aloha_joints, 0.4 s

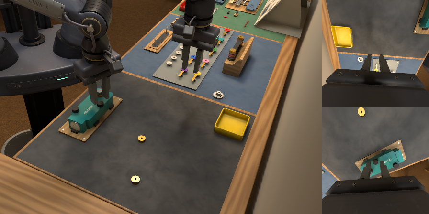R joints -30 55 22 78 -34 69 44, 429 126 72, 0 0 -100, 34 -94 0, 26. L joints 12 19 -2 87 -20 70 -56, 459 375 137, 0 0 -100, -74 -67 0, 23. Torso joints 477. Base. Camera 1118 -32 643, -68 34 -65, 39 92 7
[0.214, 0.330, -0.039, 1.525, -0.347, 1.217, -0.978, 0.21, -0.528, 0.960, 0.383, 1.359, -0.594, 1.205, 0.769, 0.24, 0.477, 0.000, 0.000, 0.000]

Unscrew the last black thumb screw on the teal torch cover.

[0.214, 0.329, -0.039, 1.524, -0.347, 1.219, -0.978, 0.21, -0.647, 0.949, 0.165, 1.383, -0.435, 1.103, 1.549, 0.24, 0.476, 0.000, 0.000, 0.000]
